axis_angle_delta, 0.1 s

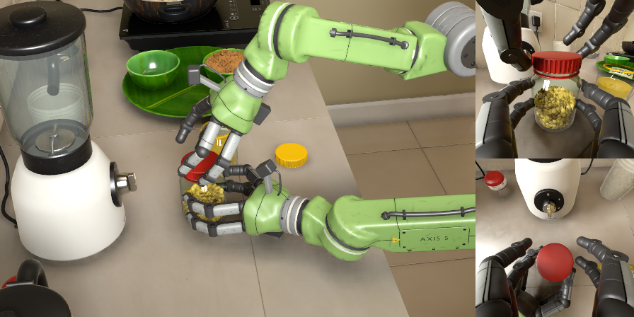R 777 -50 117, 60 -1 -80, -1 -100 1, 69, tips 18 -43 147, 18 43 147, -18 43 147, -18 -43 147. L 764 -46 44, 81 -58 -10, -58 -81 0, 65, tips 18 42 146, 18 -39 146, -18 -39 146, -18 41 147. Camera 788 890 786, -7 -81 -58, -99 11 -3

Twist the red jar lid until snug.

right position: 0.0 0.4 0.0; rotation: 0.02 -0.01 1.00 26.6; gripper: 6.9; thumb: 0.0 0.0 0.0; middle: 0.0 -0.1 0.0; ring: 0.0 0.0 0.0
left position: 0.0 0.0 0.0; rotation: 0.83 -0.53 0.19 0.1; gripper: 5.0; thumb: 0.0 -2.6 -0.6; index: 0.0 4.0 -1.3; middle: 0.0 4.0 -1.3; ring: 0.0 -4.2 -1.3
